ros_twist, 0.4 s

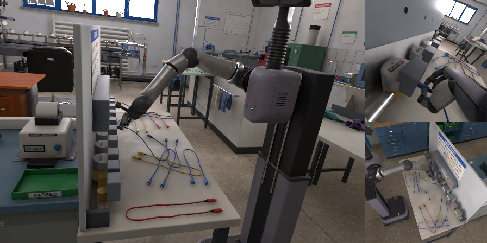R 629 -228 913, 45 -2 -89, -5 -100 0, 0, tips 13 30 90, 15 48 92, 5 38 53, -8 36 47. Base. Camera 675 892 1352, -28 -90 -32, -96 26 10

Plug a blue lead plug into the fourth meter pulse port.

twist: {linear: {x: -0.019, y: -0.005, z: 0.000}, angular: {x: 0.00, y: 0.00, z: 0.00}}
gripper: {position: 0.000}
thumb: {thumb_x: 0.000, thumb_y: 0.000, thumb_z: 0.000}
index: {index_x: 0.000, index_y: 0.000, index_z: 0.000}
middle: {middle_x: 0.000, middle_y: 0.000, middle_z: 0.000}
ring: {ring_x: 0.000, ring_y: 0.000, ring_z: 0.000}
cmd_vel: {linear: {x: 0.000, y: 0.000}, angular: {z: 0.000}}
